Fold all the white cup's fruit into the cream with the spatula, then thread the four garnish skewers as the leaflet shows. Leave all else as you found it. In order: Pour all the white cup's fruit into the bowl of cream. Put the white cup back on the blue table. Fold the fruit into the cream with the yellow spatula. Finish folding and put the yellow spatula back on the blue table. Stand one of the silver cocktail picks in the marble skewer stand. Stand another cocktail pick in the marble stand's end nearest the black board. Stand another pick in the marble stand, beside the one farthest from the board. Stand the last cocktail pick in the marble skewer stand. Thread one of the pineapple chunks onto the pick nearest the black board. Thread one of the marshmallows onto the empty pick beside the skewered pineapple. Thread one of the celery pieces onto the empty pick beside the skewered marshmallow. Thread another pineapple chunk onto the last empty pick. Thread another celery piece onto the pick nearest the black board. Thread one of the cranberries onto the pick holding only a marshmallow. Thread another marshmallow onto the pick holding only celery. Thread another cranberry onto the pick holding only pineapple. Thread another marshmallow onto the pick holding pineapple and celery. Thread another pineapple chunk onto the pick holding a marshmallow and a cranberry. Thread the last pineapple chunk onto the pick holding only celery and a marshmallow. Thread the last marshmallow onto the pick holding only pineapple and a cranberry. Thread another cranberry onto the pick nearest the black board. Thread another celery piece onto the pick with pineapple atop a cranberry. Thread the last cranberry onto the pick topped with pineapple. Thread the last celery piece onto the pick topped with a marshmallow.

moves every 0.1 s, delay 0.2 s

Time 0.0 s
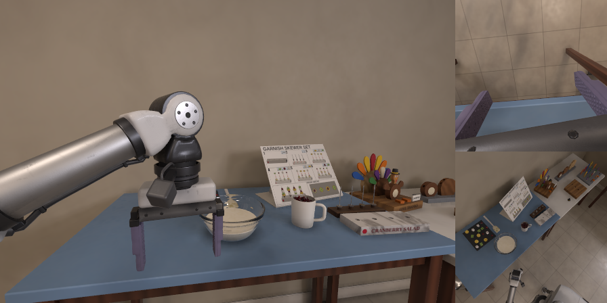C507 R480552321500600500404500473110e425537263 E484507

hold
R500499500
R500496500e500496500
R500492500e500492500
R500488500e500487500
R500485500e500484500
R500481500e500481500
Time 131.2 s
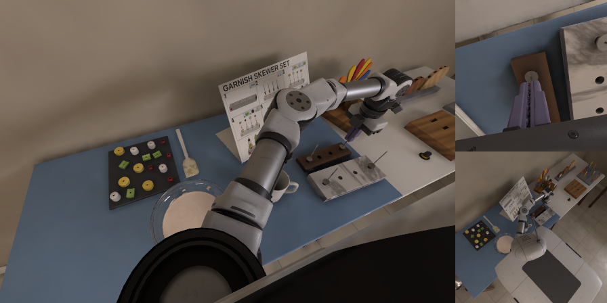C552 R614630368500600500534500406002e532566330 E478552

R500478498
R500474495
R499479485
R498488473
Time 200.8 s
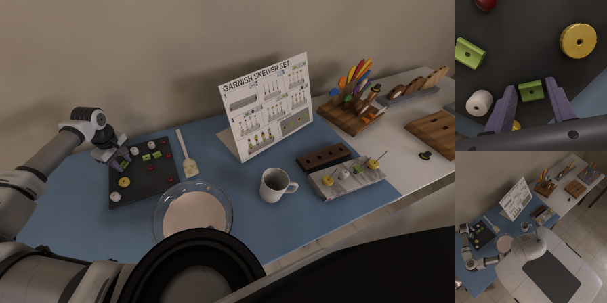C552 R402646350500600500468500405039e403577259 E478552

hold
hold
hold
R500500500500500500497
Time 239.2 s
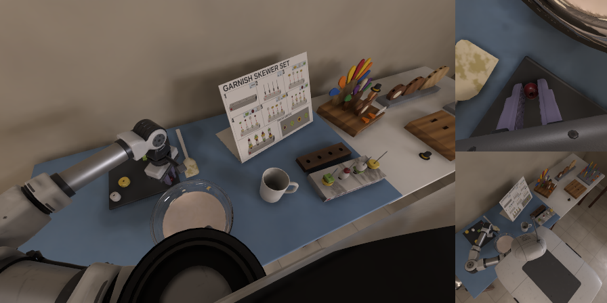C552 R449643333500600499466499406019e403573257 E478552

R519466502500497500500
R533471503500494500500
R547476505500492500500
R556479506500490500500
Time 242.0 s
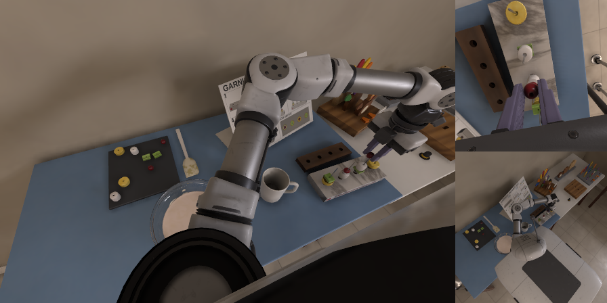C552 R614613338499600500534500406019e524551330 E478552

R529500513
R518501509
R507501506
hold
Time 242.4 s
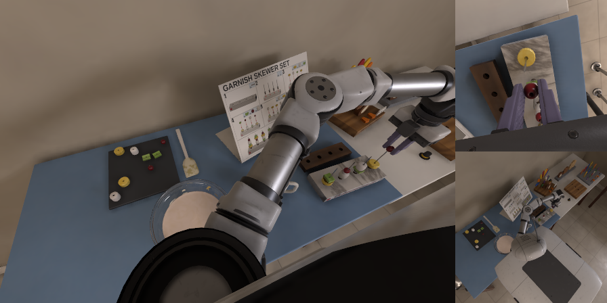C552 R628613343499600500534500406019e539555324 E478552

hold
R500500501
hold
hold
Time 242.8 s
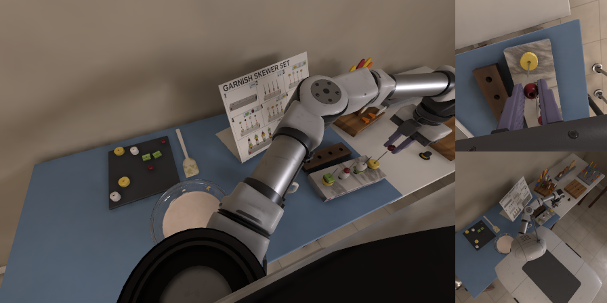C552 R628613343500600501534501406019e540555323 E478552

R502501502
R505501504499500500500
R505500504
R504500502
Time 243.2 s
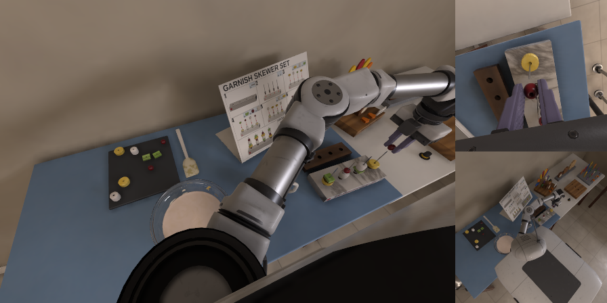C552 R630613344500600500534500406019e541556323 E478552

R502503502
R501506501
R500508500
R500510499
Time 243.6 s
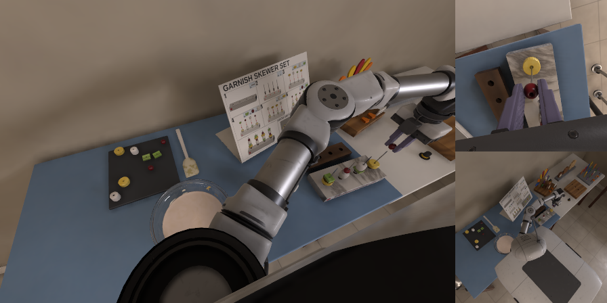C552 R630615345500600500534500406019e543557322 E478552

R500514500
R500519500
R500523500
R500525501
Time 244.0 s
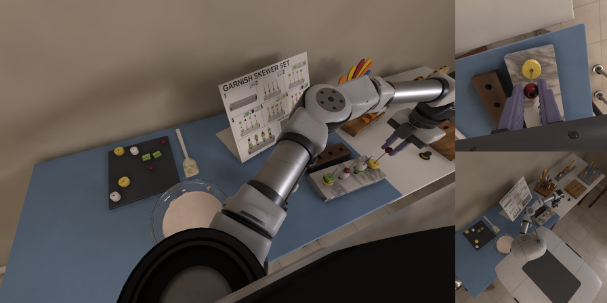C552 R630621345500600500534500406019e543560323 E478552

R500524501
R500522500
R500516500
R500510500
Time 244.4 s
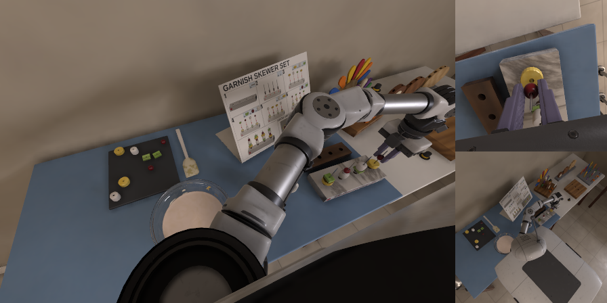C552 R630631345500600500534500406019e543565323 E478552

R500504500
R500501500
hold
hold
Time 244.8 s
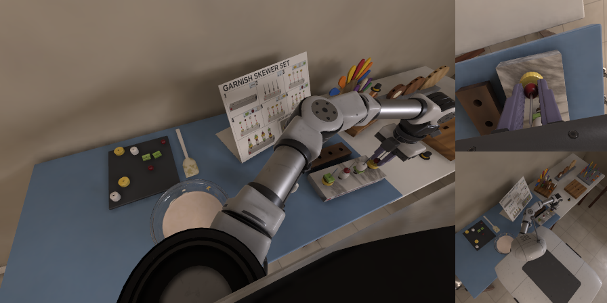C552 R630633345500600500534500406019e543566323 E478552

R500500500500501500513
hold
hold
hold
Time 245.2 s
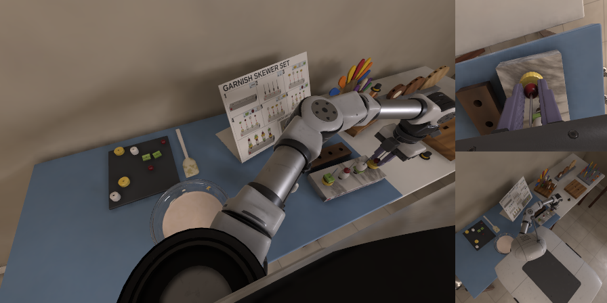C552 R630633345500600500533500406020e543566323 E478552

hold
hold
R500498500
R500492500
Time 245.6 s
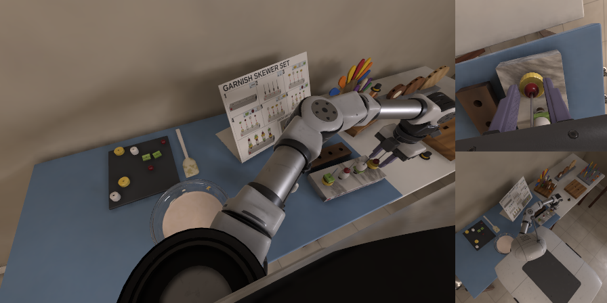C552 R630633345500600500533500406032e543566323 E478552

R500482500
R500469500
R498460500500499500506
R492461499
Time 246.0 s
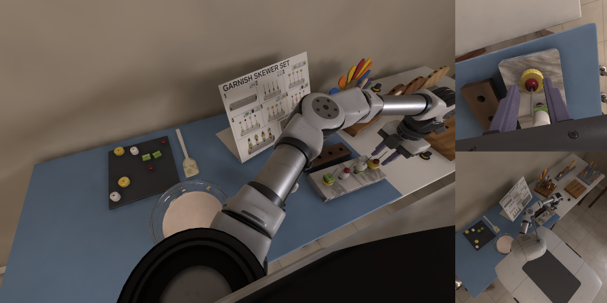C552 R630626345500600500533500406032e543563323 E478552

R483470499500500500500
R467485499
R452496499
R441501498
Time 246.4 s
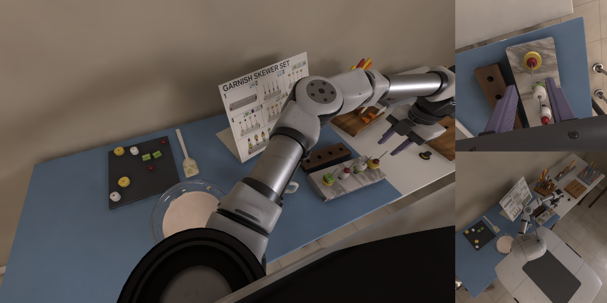C552 R620613345500600501533501406038e534555327 E478552

R435502497
R433503496
R432503496
R432503497
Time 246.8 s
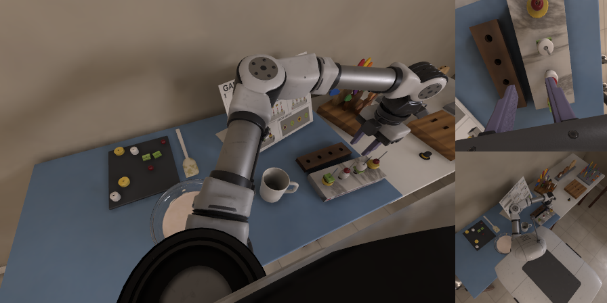C552 R593614343500600501533501406038e506549334 E478552

R432503497
R433503497
R432503497
R432502497
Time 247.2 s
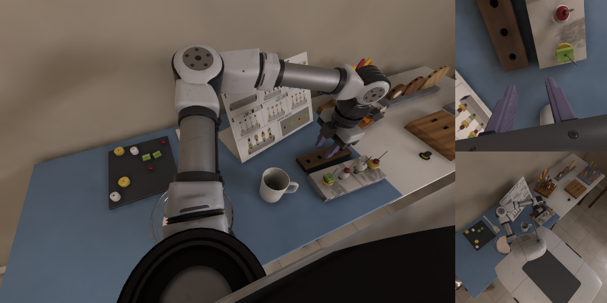C552 R568615342500600501534501406038e478546333 E478552

R432503497
R432503497
R432503497
R432502497499500500500
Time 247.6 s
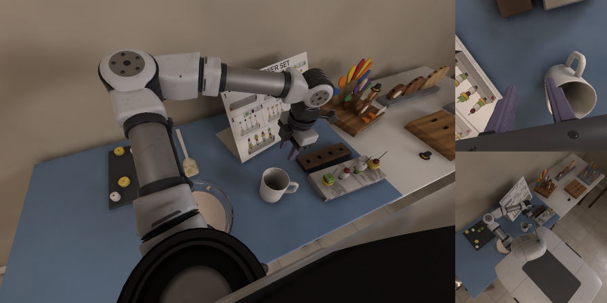C552 R539616340500600501534501406038e451545323 E478552

R432502497
R432503496e449510453
R433503496
R433503496
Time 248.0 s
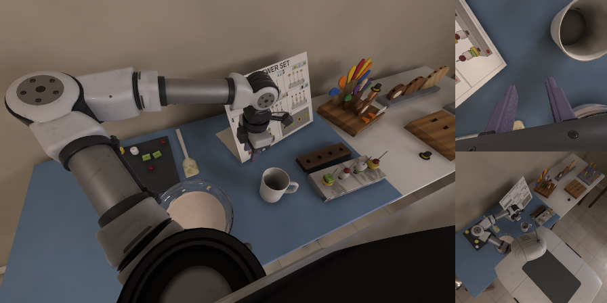C552 R507617339501600500533500406038e427548304 E478552

R433504496499500501500
R433505494
R433506492
R434508490
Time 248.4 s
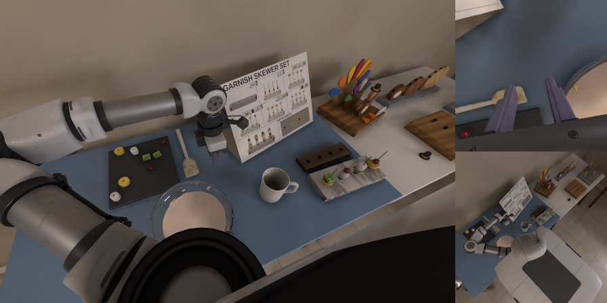C552 R482619337500600500533500406038e411551280 E478552

R434509489
R435511486
R436512484
R437513483
